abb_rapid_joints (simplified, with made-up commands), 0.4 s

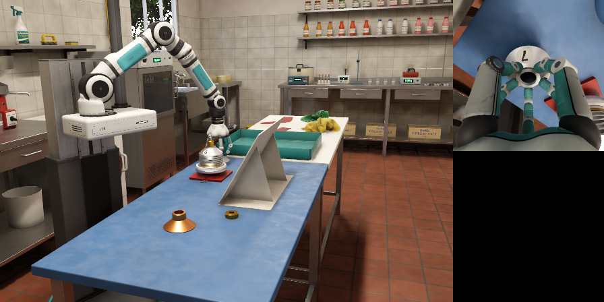R joints -74 48 97 0 34 144, 211 539 53, 1 1 -100, 34 -94 -1, 41, tips 0 -29 146, 27 -9 145, 17 23 145, -16 22 145, -27 -9 146. Torso joints 738. Base. Camera 1572 -865 543, -66 71 -24, 73 68 -2
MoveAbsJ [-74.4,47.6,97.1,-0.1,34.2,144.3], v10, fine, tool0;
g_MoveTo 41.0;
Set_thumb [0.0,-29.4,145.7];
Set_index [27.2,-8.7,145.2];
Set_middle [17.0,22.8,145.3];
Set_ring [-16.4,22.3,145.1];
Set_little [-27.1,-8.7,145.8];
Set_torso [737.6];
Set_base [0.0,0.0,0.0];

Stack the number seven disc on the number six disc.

MoveAbsJ [-72.4,28.4,118.2,-1.8,14.4,146.3], v300, fine, tool0;
g_MoveTo 26.5;
Set_thumb [0.0,-28.3,145.4];
Set_index [24.2,-7.7,144.1];
Set_middle [15.4,20.8,144.5];
Set_ring [-14.7,20.2,144.4];
Set_little [-24.2,-7.5,144.9];
